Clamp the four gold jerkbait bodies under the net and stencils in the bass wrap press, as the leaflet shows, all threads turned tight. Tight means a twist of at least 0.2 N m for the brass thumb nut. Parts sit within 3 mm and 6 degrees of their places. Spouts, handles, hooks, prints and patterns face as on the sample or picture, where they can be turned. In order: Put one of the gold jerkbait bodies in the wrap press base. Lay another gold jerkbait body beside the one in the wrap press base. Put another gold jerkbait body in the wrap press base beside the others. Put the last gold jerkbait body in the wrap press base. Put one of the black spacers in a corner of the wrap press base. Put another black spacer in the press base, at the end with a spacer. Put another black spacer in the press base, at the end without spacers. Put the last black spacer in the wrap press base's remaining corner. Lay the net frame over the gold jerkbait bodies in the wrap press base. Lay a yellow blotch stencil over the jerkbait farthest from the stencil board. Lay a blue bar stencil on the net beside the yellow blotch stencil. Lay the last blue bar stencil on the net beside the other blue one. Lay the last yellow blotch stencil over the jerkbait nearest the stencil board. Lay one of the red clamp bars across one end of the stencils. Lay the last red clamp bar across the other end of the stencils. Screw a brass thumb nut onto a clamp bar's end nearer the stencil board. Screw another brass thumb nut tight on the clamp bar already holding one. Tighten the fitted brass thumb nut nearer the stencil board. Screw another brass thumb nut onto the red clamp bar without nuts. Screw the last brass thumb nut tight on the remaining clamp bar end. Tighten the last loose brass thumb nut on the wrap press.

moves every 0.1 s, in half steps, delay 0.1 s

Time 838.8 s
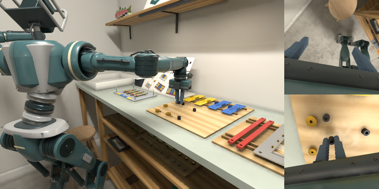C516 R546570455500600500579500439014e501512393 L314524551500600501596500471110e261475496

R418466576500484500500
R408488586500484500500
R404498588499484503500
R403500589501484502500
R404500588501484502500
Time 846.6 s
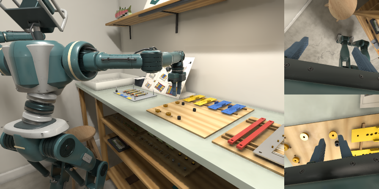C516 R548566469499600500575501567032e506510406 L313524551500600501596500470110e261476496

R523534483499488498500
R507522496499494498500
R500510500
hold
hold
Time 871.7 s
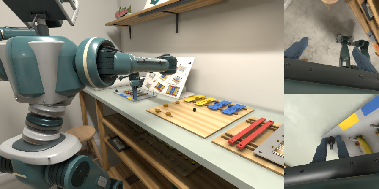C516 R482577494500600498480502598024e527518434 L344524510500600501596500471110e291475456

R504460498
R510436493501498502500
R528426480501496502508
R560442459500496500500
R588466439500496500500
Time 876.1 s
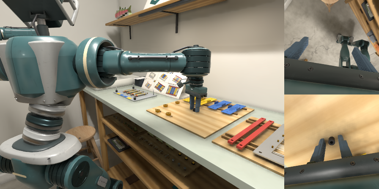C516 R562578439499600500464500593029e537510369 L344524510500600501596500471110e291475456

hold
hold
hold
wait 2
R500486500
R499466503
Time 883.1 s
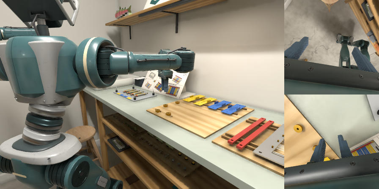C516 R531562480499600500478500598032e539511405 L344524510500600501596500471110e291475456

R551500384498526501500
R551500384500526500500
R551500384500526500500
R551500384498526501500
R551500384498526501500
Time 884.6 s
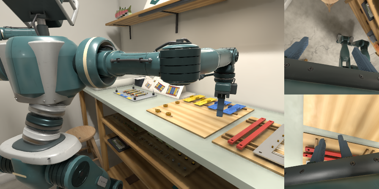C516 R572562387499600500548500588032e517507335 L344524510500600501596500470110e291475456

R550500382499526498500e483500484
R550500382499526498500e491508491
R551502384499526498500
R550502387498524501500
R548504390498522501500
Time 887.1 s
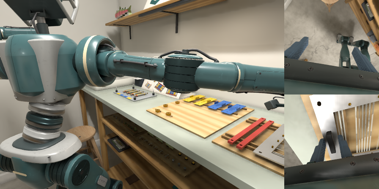C516 R596575333500600500581500558032e521512339 L344524510500600501596500470110e291475456

hold
hold
hold
hold
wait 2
R500484500
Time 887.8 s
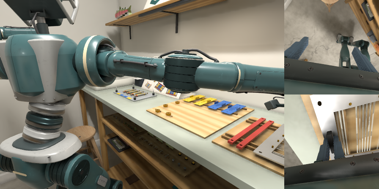C516 R596575333500600500581500558011e521512339 L344524510500600501596500470110e291475456

R497464504500498500500
R485442519502486499500
R470428537502476499500
R449442562501474497500e451484451
R433468582503476496500e447494452
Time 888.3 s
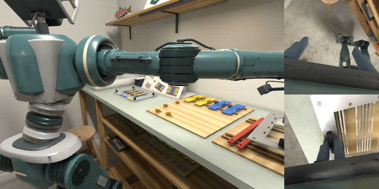C516 R591563338499600499574502568011e517507335 L344524510500600501596500470110e291475456

R424486591504474498500e448496458
R420494596504474500500e455500467
R419498598504474500500e467500477
R417502599503474501500e475504484
R420500600504474500500e485508490
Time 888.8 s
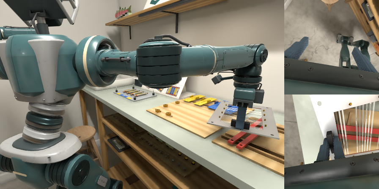C516 R570560362499600498555502583011e505506325 L344524510500600501596500470110e291475456

R420498600504476500500e493506495
R421498602504476500500e507502505
R424500603504474500500e517506511
R427498605504472500500e533506523
R428498607504472500500e542502532
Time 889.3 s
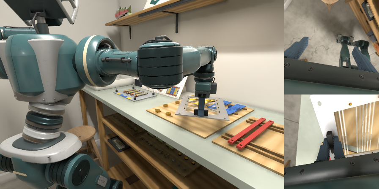C516 R549560388499600498534502594011e506506326 L344524510500600501596500470110e291475456

R432498610504474500500e555504543
R435500610503474501500e564508556
R438498613504474500500
R438498613504472500500
R442496615504472500500
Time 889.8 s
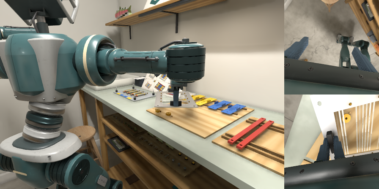C516 R531560417500600498510502599011e522507340 L344524510500600501596500471110e291474456

R446498615503474501500
R452498617503474501500
R453498619505474502500
R455498620505474502500
R458498620504474500500
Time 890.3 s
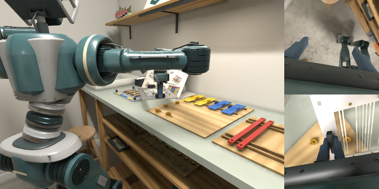C516 R517561448500600498485502599011e538507373 L344524510500600501596500470110e291474456

R461498621504474500500
R461496621504474500500
R463496620505474502500e481498621
R464496622505474502500
R465498621504476500500
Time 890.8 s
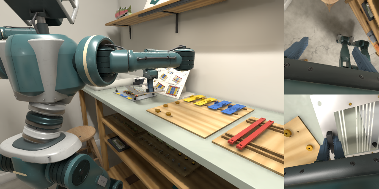C516 R506561479500600498462502592011e538509409 L344524510500600501596500470110e291474456

R466500618504478500500
R471506602505480502500
R477512580505480502500
R490516549503484501500
R498518522503490501500
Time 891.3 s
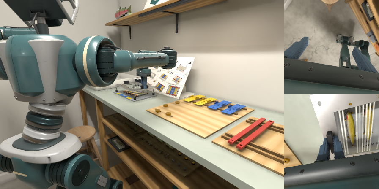C516 R497563505500600498444502583011e527510435 L344524511500600501596500470110e291475456

R504510507
R501502502504498503500
hold
hold
R502498499505500502500
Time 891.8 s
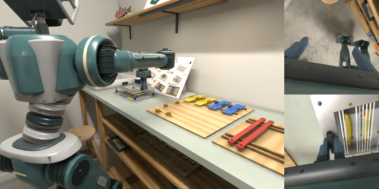C516 R497565507500600498441501581011e525511437 L344524510500600501596500470110e291475456

R500500500
R500504500505500502500
R499508503
R501510502504500503500
R500508500
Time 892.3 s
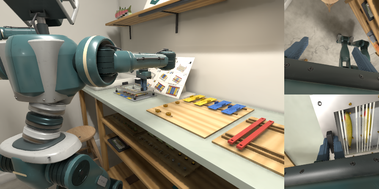C516 R498567507500600500441500581011e526512436 L344524510500600501596500470110e291475456

R500508500
R500508500
R498508501
R498508501
R498508501
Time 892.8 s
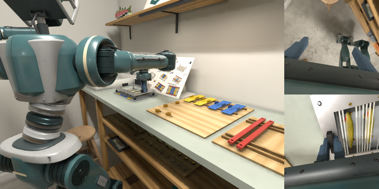C516 R498569507500600501441499581011e526513436 L344524510500600501596500470110e291475456

R500510500
R500510500
R500508500
R500506500
R500506500
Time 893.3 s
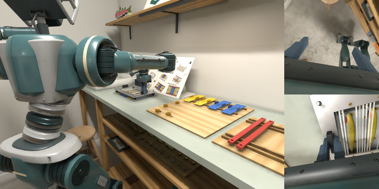C516 R498572507499600501441499581011e526514436 L344524510500600501596500470110e291475456

R501506502
R499504503
hold
R498500501
hold
R500502500500500500510
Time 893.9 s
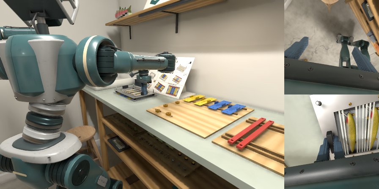C516 R498574507499600500441499581011e525515436 L344524510500600501596500470110e291475456

R500502500500500500508
hold
hold
R500498500
R500486500
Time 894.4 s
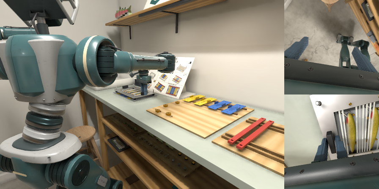C516 R498574507499600500441499581019e525515436 L344524510500600501596500470110e291475456

R503468501502500499500
R530452493504500495500
R563448482506500490497
R596462471508500489500
R615484465508500489500
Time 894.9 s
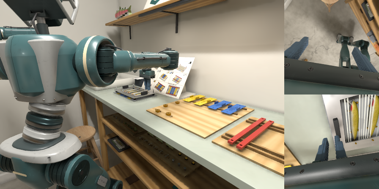C516 R506564505504600504441499581016e528511432 L344524510500600501596500470110e291475456

R623496463508500489500
R625498462507500487500
R623500463507502487500e524490439
R623500463507502487500
R626500464509500486500
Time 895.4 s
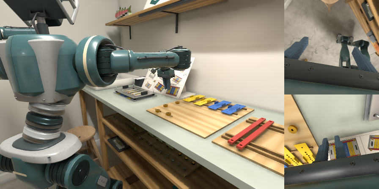C516 R539563495514598511442499581016e537509415 L344524510500600501596500470110e291475456

R626500464509500486500
R623502463508500489500
R619506463508500489500
R602518470508500489500
R579528478508502489500
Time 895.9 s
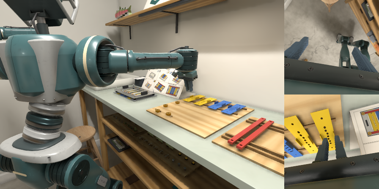C516 R572564485525595518441499581016e540510403 L344524510500600501596500470110e291475456

R545532487504502491500
R518528495503500494500
R503516501
hold
hold
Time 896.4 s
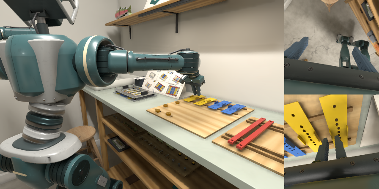C516 R580570483530593522442500581016e540512400 L344524510500600501596500470110e291475456

hold
R500512500
R499522498
R499524498
R500520500
hold
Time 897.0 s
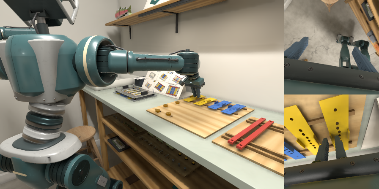C516 R580574483530593522442500581016e540513400 L344524510500600501596500470110e291475456

hold
R500500500
R500500500500500500483
hold
hold
hold
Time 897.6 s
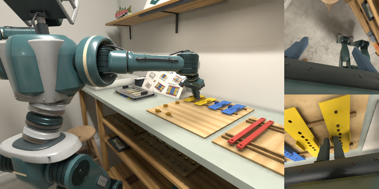C516 R580575483530593521442500581007e540513400 L344524510500600501596500470110e291475456

hold
hold
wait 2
R500484500
R497464499
R476440493
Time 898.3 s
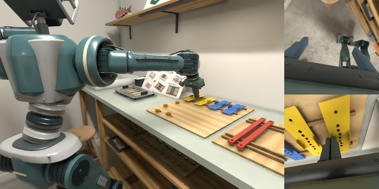C516 R580573483530593522442500581002e540513400 L344524510500600501596500470110e291475456

R449430485
R416446475
R393472467
R381490464
R378498464
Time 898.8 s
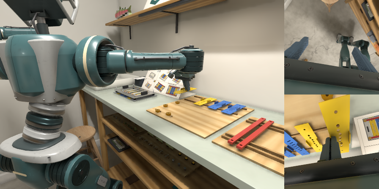C516 R561560477530593522442500581002e540510390 L344524510500600501596500470110e291475456

R376502465
R376502465
R375502467e502494504
R373504475e504494525
R371504492
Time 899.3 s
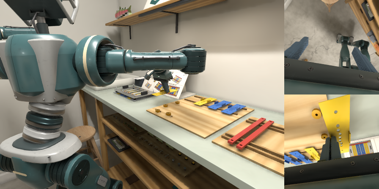C516 R528560468531593522442500581002e540509385 L344524510500600501596500470110e291474456

R373504509
R378502532
R385502553
R400500577
R416500593e451496629
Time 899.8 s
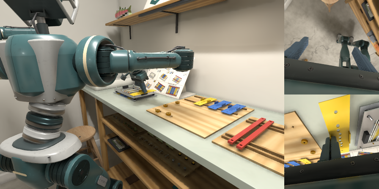C516 R496560475530593521442501581002e538510410 L344524510500600501596500470110e291475456

R432500605
R445500614
R458500620
R465500624
R467500625503498501500
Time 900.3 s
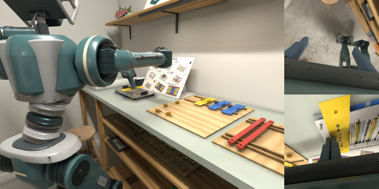C516 R481560504530593520442501582002e522510440 L344524510500600501596500470110e291475456

R469500624
R471502623
R472508617
R478522598502498499500
R485536574
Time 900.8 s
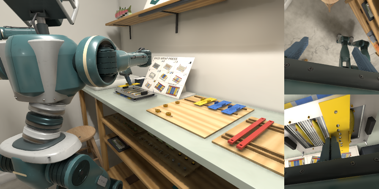C516 R472562536530593521442501581002e499510459 L344524510500600501596500470110e291475456

R493536542
R501530518
R505516504
hold
R503502501
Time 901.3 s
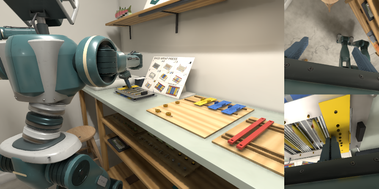C516 R470569543530593522441500581002e487513464 L344524510500600501596500470110e291475456

hold
hold
R500502500
R501506502
R501510502
R500510500
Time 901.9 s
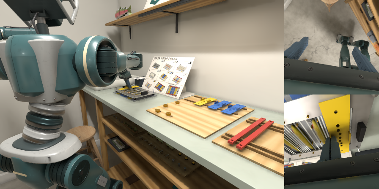C516 R470569544530593522441500581002e487514464 L344524510500600501596500470110e291475456

R500508500
R500508500
R500508500
R500508500
hold
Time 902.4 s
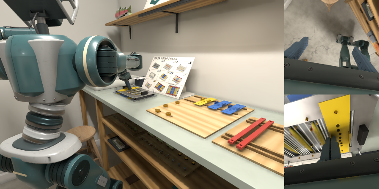C516 R470572544530593522441500581002e487515464 L344524510500600501596500470110e291475456

hold
R500504500500500500511
hold
hold
hold
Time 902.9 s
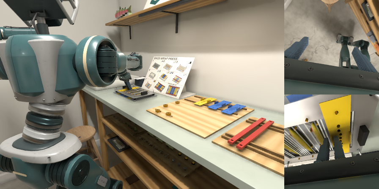C516 R470572544530593522441500581013e487515464 L344524510500600501596500470110e291475456

R500498500
R500484500
R504466498501504502500
R520452487508526507500
R543450470514548513504
R573466449517556516500
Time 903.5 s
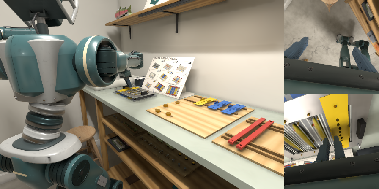C516 R472566543530593522448497585013e490512463 L343524510500600501596500471110e291475456

R596484434517556514500
R608496426515558515500
R609500423516562517500
R609502423516562517500
R610502425516562517500
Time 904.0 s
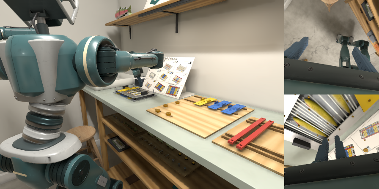C516 R496561526528594521500478598017e516512447 L344524510500600501596500470110e291475456

R610500425516564517500
R607500424515564515500
R607502424515564515500
R608500426517564514500
R608500426517562514500
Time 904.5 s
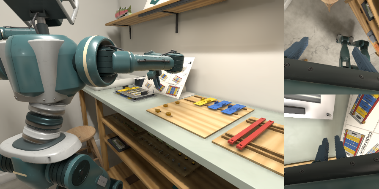C516 R525562506526595519557469576017e533514423 L344524510500600501596500470110e291475456

R609500423515562515500
R609500423515564515500
R608500426514564513500
R608500426514562513500
R608500426514564513500
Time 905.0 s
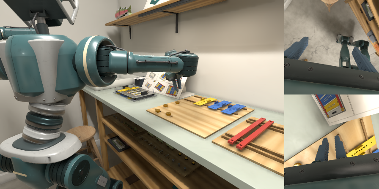C516 R554562485524595518592472526017e540514400 L344524510500600501596500470110e291475456

R607500424514564513500
R607500424514564513500
R609500423514564513500
R607502424514562513500
R602506429513558511500
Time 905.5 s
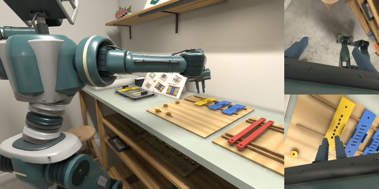C516 R583562465522596516593485466017e540512387 L344524510500600501596500470110e291475456

R594516434510556510500
R569528451509552509500
R546536471508546507500
R522532486507534505500
R507524496504520503500
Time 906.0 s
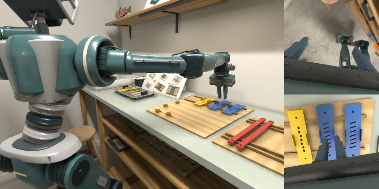C516 R605567450520597515565498424017e540513388 L344524510500600501596500470110e291475456

R500514500
hold
R500500500
hold
R500500500
R499510498
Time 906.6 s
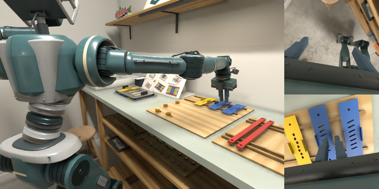C516 R605570450520597515558500419017e540514389 L344524510500600501596500470110e291475456

R499520498
R499524498
R498520501
R500512500
hold
